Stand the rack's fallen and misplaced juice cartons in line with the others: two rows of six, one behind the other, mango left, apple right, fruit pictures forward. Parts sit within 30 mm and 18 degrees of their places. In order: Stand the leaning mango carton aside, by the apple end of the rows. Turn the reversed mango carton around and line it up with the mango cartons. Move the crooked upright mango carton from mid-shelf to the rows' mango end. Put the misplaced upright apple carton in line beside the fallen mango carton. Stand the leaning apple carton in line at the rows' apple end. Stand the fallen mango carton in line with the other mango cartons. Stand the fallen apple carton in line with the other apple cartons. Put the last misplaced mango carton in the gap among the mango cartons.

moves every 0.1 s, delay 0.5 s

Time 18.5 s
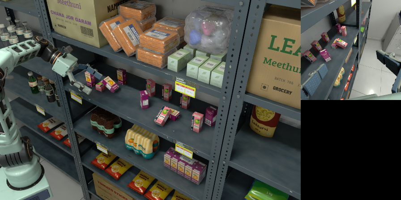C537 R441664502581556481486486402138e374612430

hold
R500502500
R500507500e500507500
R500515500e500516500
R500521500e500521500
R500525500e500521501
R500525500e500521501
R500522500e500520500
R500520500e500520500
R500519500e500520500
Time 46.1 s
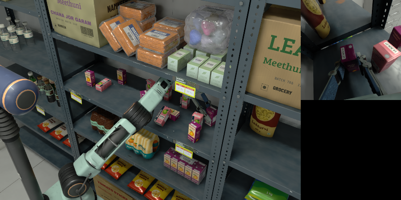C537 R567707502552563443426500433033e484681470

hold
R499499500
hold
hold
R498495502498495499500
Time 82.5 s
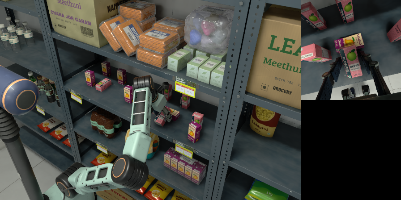C537 R512710505529587539581499441050e482677395

R502490497504499497500
R502489497505499497500
R502493497503499498500
hold
hold
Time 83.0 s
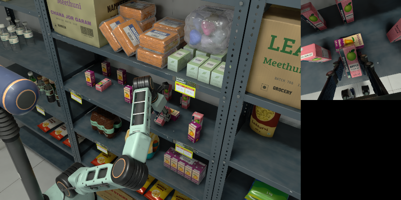C537 R512710505530587540581499441041e482677394

hold
R502494498504499497500
R504489496508498494500
R506489493512496493500
R507492494514495492500
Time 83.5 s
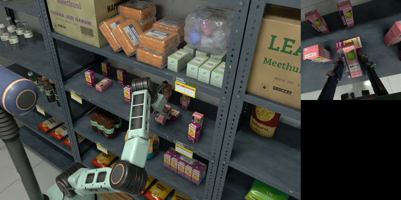C537 R513706504532584544582499442041e481678391

R508495493515496491500
R508497493515496491500
R508498493515495491500
R508499493515495491500
R507499493516496492500
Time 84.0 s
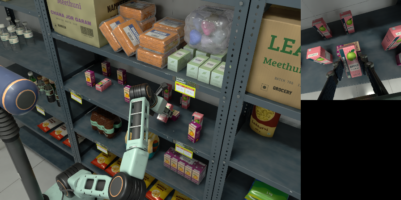C537 R515703502537574557584500446041e481684384

R507500493516496492500
R508501493516495492500
R508503494516495493500
R508507494515496493500
R507511494514496494500e488554493
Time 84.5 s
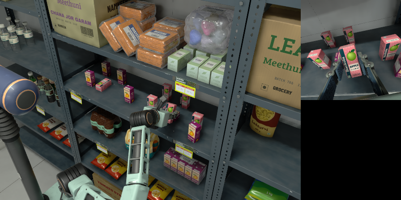C537 R520701498542544579589499454041e479711365

R505513495512497495500e484542492
R503512496509498496500e485526494
R502510497506498497500e487515494
R502507498504498499500e491509495
R502504499e496505497
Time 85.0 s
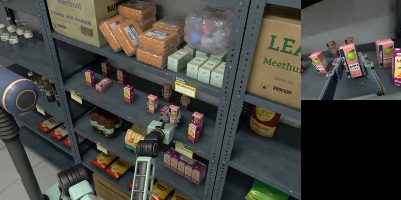C537 R524705495538513591592499462041e475742359

R501501500501500500500e499501499
Re499499499
hold
R500500500500500500524
hold
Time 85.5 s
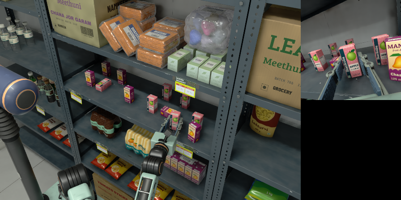C537 R525709493535501593593499465041e469751357

hold
hold
hold
hold
R500500500499500500500
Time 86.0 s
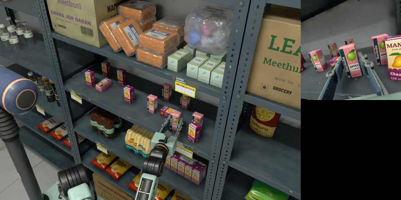C537 R526709493536500593593499464048e469751357

R500499499496500501500
R499498499493500503504
R499497499492500503500
R499497500492500503500
hold
R500499500
